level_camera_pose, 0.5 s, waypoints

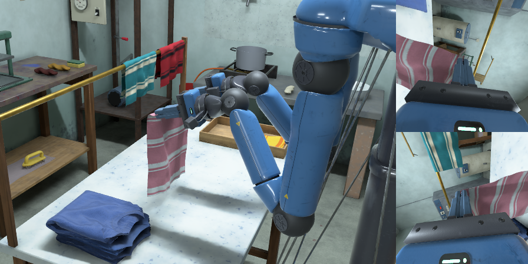R -4 442 1342, -88 31 37, 29 95 -12, 2. L -83 440 1157, -88 31 37, -28 -95 12, 2. Base. Camera 759, 2 39 92, 100 -5 0
R499611586412531537529595488002 L479610539412531537472405512002 B500500500

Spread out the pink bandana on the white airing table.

R499611586412531537529595488000 L479610539412531537471405512000
